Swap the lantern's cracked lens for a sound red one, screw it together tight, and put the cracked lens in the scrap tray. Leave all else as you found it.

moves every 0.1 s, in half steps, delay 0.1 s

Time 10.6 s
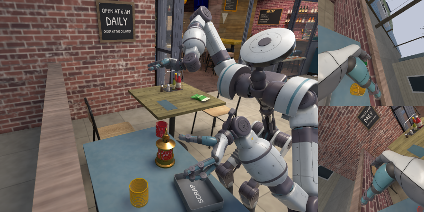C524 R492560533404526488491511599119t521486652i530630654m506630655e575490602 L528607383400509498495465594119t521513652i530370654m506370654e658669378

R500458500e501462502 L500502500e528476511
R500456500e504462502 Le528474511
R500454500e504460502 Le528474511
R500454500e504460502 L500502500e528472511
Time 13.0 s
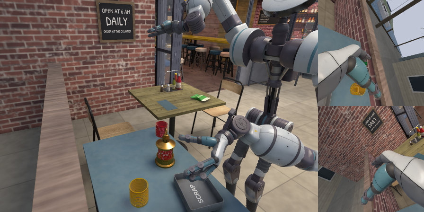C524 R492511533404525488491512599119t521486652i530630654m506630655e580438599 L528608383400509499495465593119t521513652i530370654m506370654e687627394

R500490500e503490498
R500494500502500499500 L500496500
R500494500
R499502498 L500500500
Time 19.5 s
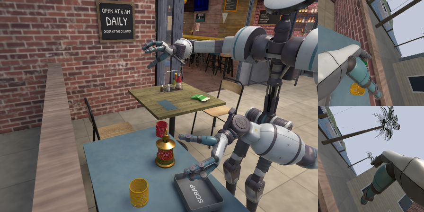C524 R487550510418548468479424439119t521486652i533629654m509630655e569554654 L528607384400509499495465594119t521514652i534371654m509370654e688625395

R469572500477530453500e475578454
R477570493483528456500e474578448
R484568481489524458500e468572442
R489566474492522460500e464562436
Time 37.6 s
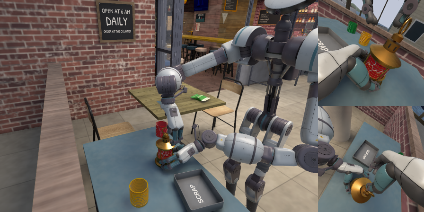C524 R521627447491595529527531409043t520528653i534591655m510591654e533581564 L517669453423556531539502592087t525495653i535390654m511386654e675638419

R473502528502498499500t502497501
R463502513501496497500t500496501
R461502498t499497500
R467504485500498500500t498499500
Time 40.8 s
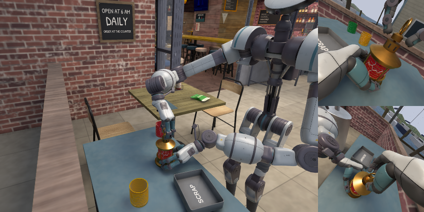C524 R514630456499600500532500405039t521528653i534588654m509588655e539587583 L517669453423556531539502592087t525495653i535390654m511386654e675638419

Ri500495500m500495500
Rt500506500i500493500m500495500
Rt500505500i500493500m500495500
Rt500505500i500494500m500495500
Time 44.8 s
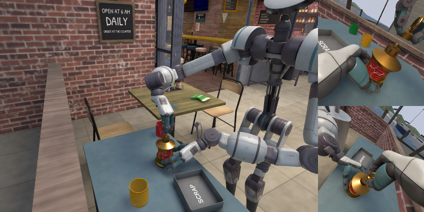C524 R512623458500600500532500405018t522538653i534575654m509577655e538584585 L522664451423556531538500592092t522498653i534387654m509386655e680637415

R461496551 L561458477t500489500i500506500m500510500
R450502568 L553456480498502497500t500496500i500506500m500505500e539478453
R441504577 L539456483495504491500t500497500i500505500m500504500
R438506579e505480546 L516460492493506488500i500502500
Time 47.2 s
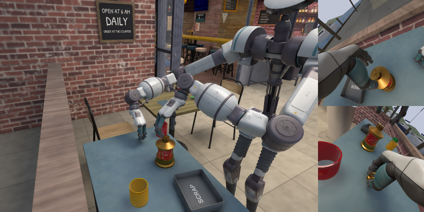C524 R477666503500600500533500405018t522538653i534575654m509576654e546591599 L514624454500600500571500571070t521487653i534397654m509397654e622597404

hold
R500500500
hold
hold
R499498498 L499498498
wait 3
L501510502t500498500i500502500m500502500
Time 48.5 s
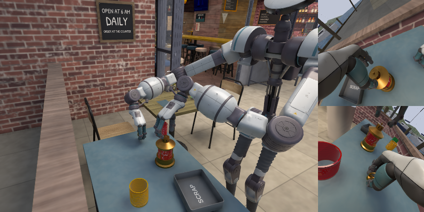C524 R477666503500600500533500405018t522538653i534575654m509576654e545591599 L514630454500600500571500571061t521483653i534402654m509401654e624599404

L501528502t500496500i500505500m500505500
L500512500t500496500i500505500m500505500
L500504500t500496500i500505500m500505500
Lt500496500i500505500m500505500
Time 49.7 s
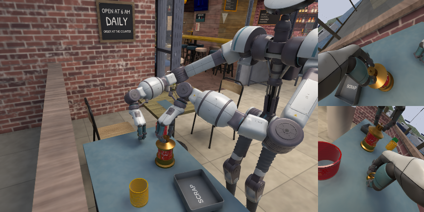C524 R477666503500600500533500405018t522538653i534575654m509576654e545591599 L514635454500600500571500571032t522470654i534418655m509418655e625600405

Lt501487497i499505498m500504498
Lt501484496i499507498m499507497
hold
Lt501485497i499509498m500508498
hold
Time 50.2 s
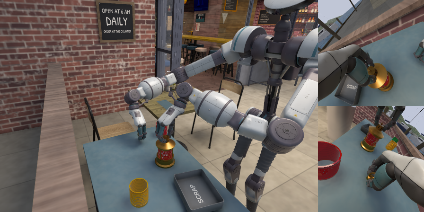C524 R477666503500600500533500405018t522538653i534575654m509576654e545591599 L514636454500600500571500571030t522468653i534418655m509419654e625601405

hold
hold
L500492500
L500482500
L500464500
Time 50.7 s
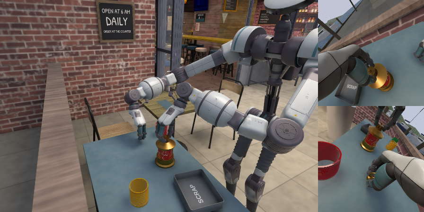C524 R477666503501600500533500405018t522538653i534575654m509576654e545591599 L514635454500600500571500571030t522469653i534419655m509419655e624600405

L500448500
L501434502e481472492
L501428502e479468492
L496432500499502498500e477458488
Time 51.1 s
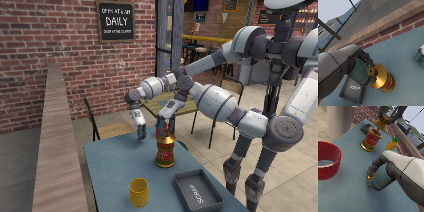C524 R477665503500600500533500405018t522538653i534575654m509576654e545591599 L514623454500600500571500571030t522469653i534419655m509419655e621595403

L490440503499506498500e474442480
L480462505500510500500e477450486
L468488510500514500500e483474499
L457518514502518499500e486494508
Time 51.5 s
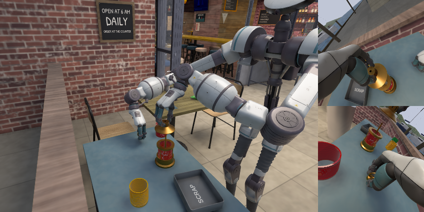C524 R477665503500600500533500405018t522538653i534575654m509576654e545591599 L512612455500600500574500568030t522469653i534419655m509419655e617586401

L447538516500524500500e488500514
L438558517500528500500e491506520
L431568521501530502500e487510524
L429572522502532503500e484510528
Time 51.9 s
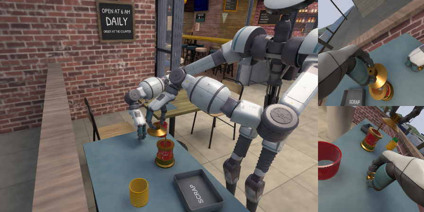C524 R477665503500600500533500405018t522538653i534575654m509576654e545591599 L499622459501600500586499552030t522469653i534419655m509419655e612586406

L431576521501532502500e484512531
L430572519502532503500e482508536
L437578519502530503500e483512541
L450584514502522503500e487518540
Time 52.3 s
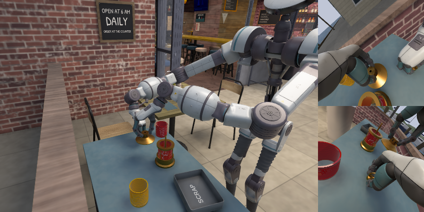C524 R477665503500600500533500405018t522538653i534575654m509576654e545591599 L483638463502600500595498530030t522469653i534419655m509419655e608587414

L464590510501516502500e490524538
L480584505499510503500t502484496e497526530
L490570503e503526521
L498552501e507520515
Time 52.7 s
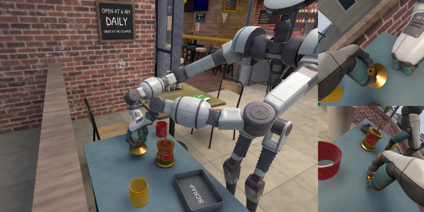C524 R477666503501600500533500405018t522538653i534575654m509576654e545591599 L477655465502600500598498520030t522469653i534419655m509419655e606591420

L502538499501500502500
L502524499
L502518499
L501510502
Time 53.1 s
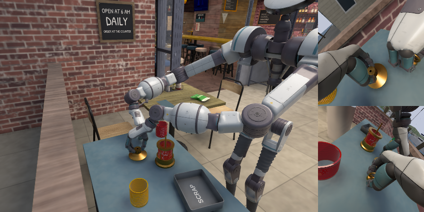C524 R477665503500600500533500405018t522538653i534575654m509576654e545591599 L476664466501600500598499519030t522469653i534419655m509419655e607594423

hold
hold
hold
Lt501488498i499506499m499506498
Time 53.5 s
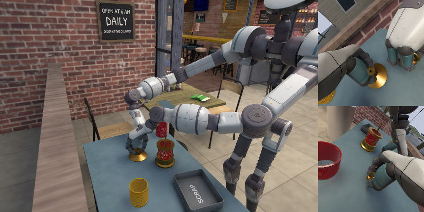C524 R477666503500600500533500405018t522538653i534575654m509576654e545591599 L476665466500600500598500519030t522469653i534419655m509419655e607595424

Lt500496499i500502499m500502499
L499498498t500501500i500499500m500499500
hold
L500498500i500499500m500499500
L500496500t500501500i500499500m500499500
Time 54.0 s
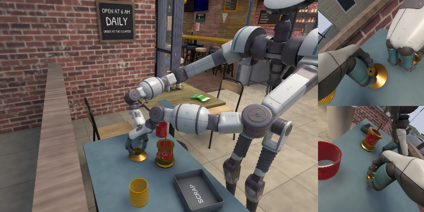C524 R477666503500600500533500405018t522538653i534575654m509576654e545591599 L476664466500600500598500519033t522471654i534417655m509418655e607594423

L500492500t500503500i500497500m500497500
L500486500t500506500i500493500m500492500
L501470502t500508500i500491500m500490500
L503452501t500509500i500489500m500489500
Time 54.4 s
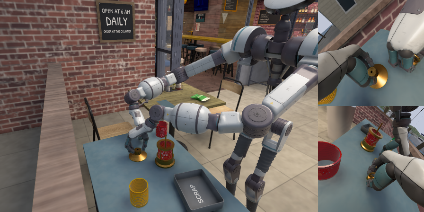C524 R477666503500600500533500405018t522538653i534575654m509576654e545591599 L476662466500600500598500519043t522475654i534412655m509412655e607594423

L510438497t500510500i499489500m500489500
L521434492500498500500t500510500i499489500m500489500e508478463
L544436488t500511500i500489500m500489500
L565442480500496500500t500511500i500489500m500489500
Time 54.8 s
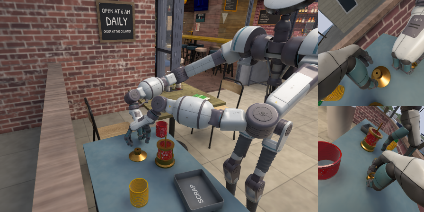C524 R477665503500600500533499405018t522538653i534575654m509576654e545591599 L481647464499600500598501520072t522488654i534396655m509396655e609590414

L585460475t500511500i500489500m500489500
L593470472501496497500t500511500i500490500m500489500
L593478472501496497500t500511500i500490500m500489500e559504434
R500498500 L585480475501496497500t500510500i500490500m500490500
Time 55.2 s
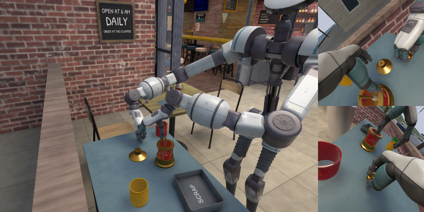C524 R477666503501600500533499405018t522538653i534575654m509576654e545591599 L500639459499600500597501523100t522503654i534382655m509382655e622592399

L574486479501496497500
L558490484t500502500
L538494489
L522496494
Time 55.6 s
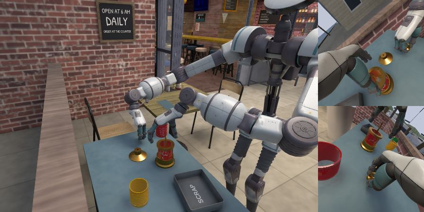C524 R477665503500600500533500405018t522538653i534575654m509576654e545591599 L513636455499600500597501525113t521509653i534376655m509376655e631593391

hold
L502500499499498498500
hold
hold
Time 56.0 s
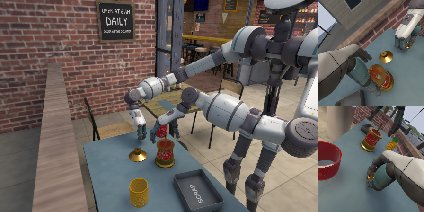C524 R477666503500600500533500405018t522538653i534575654m509576654e545591599 L514636454500600500597500526112t522508654i534376655m509376655e632593391

L500508500m500501500
L500520500m500499500
L501534502t500497501i500501500m500501500
L501542502t500501500i500500499e507512503
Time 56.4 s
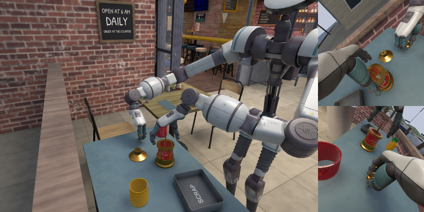C524 R477666503500600500533500405018t522538653i534575654m509576654e545591599 L514640454500600500597500526112t522508654i534376655m509376655e633595392

L500536500t500499500i500501500m500499500
L499522498t500496501i500501501m500502500
L500510500t500501499i500502500m500500499
Lt500500499i500501500m500499500
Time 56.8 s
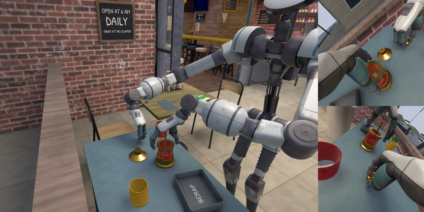C524 R477665503500600500533500405018t522538653i534575654m509576654e545591599 L514646454500600500597500526108t522505654i534377655m509377655e633596392

Lt500497501i500501500m500501500
Lt499500500i500499500
Lt500498500m500501500
L502502499t500503499i500499499m500501500
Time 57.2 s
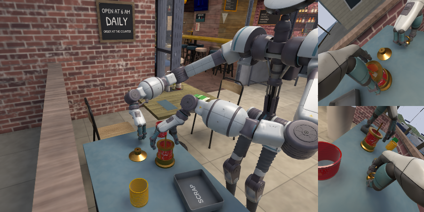C524 R477666503500600500533500405018t522538653i534575654m509576654e545591599 L514646454500600500597500526107t521505654i534378655m509378655e633596392

Lt500500499i500503499m500504500
Lt500497499i500506500m500507500
Lt500492500i500509500m500510500
Lt500490500i500510500m500510500
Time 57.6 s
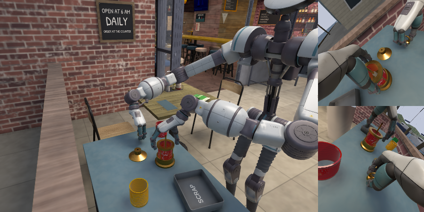C524 R477665503500600500533500405018t522538653i534575654m509576654e545591599 L514646454500600500597500526100t522503654i534382655m509383655e634596392

Lt500491500i500504500m500505500
Lt500502500i500504500m500498500
Lt500499500i500501500m500501500
Lt500495500i500504500m500504499
Lt500490500i500505500m500506499
Lt500490501
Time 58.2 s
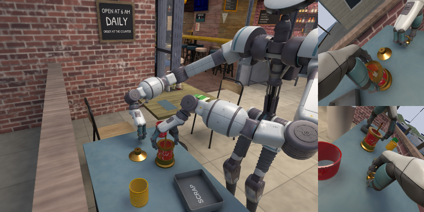C524 R477665503500600500533500405018t522538653i534575654m509576654e545591599 L514646454500600500597500526088t522497653i534390654m509389654e634596392

Lt500489501i500506501m500506500
hold
Li499506500m500507500
Rt500513496m500494497
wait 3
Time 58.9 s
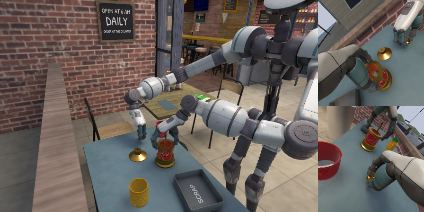C524 R477665503500600500533500405018t521538653i534575654m509577654e545591599 L514646454500600500597500526087t522498654i534390655m509390654e634596392

L500492500
L500480500
L500462500
L500448500
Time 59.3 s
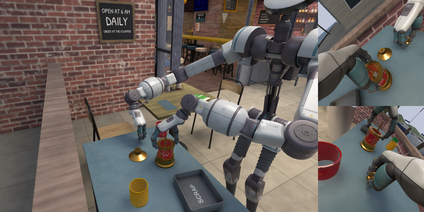C524 R477666503501600500533500405018t521538653i534575654m509577654e545591599 L514644454500600500597500526087t522498654i534390655m509390655e633596392

L500434500
L500426500e484466489
L500424500e483462487
L500424500e482464490
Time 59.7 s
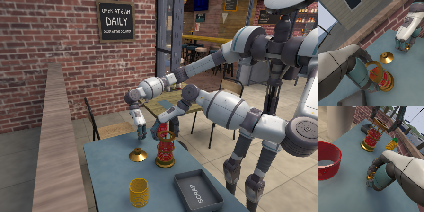C524 R477665503500600500533500405018t521538653i534575654m509577654e545591599 L514628454499600500597501526087t522498654i534391654m509390655e630588389

L499426498e481466492
L495426496e483466494
L484440489500504500500e484468496
L474462480e486474497
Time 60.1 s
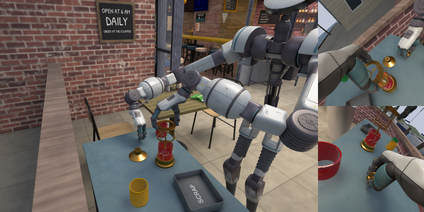C524 R477665503500600500533500405018t521538653i534575654m509577654e545591599 L513613454500600500597501526087t522498654i534391654m509390655e627581388

L460490468502506499500
L447512459500508500500
L436530452500508500500
L429540447500508500500
